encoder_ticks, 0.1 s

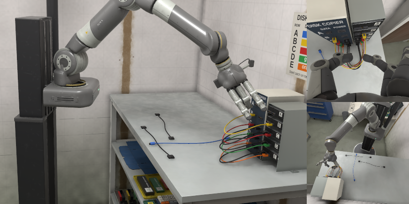R joints 16 38 -12 81 28 44 23, 783 -244 237, 54 5 -84, 10 -100 0, 26, tips 0 -26 158, 30 124 157, 0 24 160, -30 125 157. Torso joints 773. Base. Camera 431 -1663 613, 0 97 -26, 100 1 5
2233,2477,1910,2974,2362,2553,2306,26,0,-26,158,30,124,157,0,24,160,-30,125,157,773,0,0,2048

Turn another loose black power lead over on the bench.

2086,2461,1779,3008,2246,2596,2533,26,0,-26,158,30,124,157,0,24,160,-30,124,157,773,0,0,2048
